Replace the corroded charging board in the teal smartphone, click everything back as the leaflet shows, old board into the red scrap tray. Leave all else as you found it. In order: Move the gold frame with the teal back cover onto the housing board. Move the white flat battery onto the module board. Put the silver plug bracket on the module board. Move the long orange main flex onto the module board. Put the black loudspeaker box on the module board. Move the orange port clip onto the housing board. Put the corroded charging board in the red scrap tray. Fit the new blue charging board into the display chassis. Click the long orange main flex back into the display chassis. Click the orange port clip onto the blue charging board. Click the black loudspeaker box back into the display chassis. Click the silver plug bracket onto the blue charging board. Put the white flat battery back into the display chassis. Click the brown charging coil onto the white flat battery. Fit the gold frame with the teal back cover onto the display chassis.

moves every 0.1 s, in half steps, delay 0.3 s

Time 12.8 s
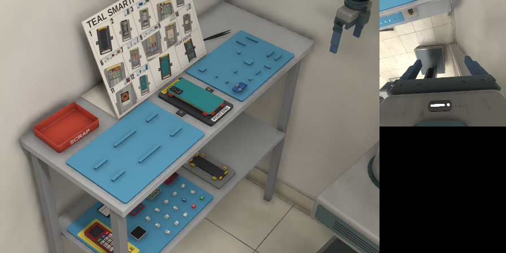C543 R623743601499600500571500571110e639641526

hold
B504500501
B516500503
B532500506
B547500509
B557501511
B561501512
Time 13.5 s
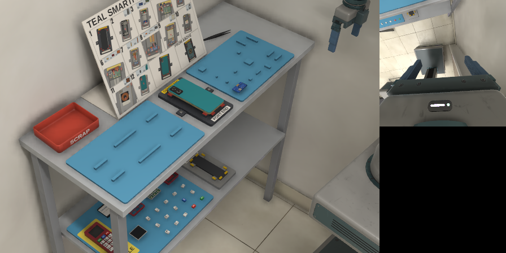C543 R619743604499600501570500571110e634641530

B560501511
B554500508
B544500507
B530500505
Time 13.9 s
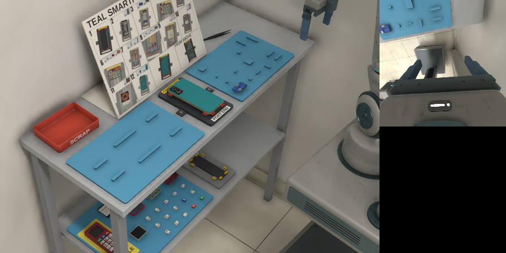C543 R598744620499600500568500573110e616641546

hold
hold
hold
hold
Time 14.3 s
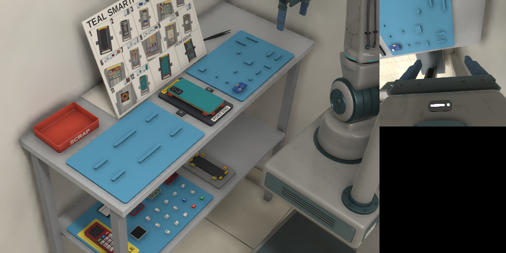C543 R586744628500600500567500574110e606641555

hold
hold
hold
R493502493
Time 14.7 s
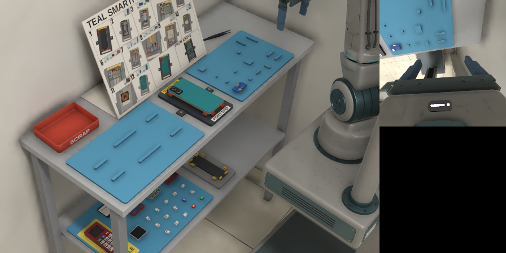C543 R587744628499600500567500574110e606641554

R484504484500500500495
R465508467
R449514453500498500495
R432520435
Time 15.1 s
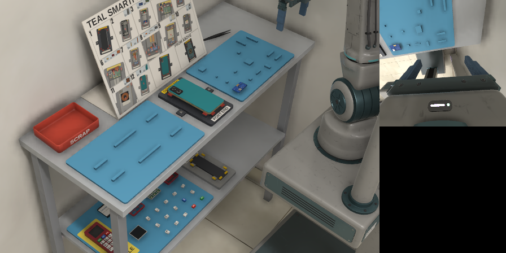C543 R586744626499600500567500574105e606641554

R421522427500498500496
R416522421500498500500
R414522420500498500495
R416522419500498500500
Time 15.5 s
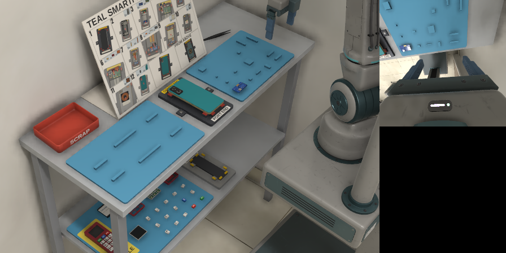C543 R571748613500600500566500575096e604640549

R416522419500498500495
R416524419
R414524420498498500500
R414524420498496500500
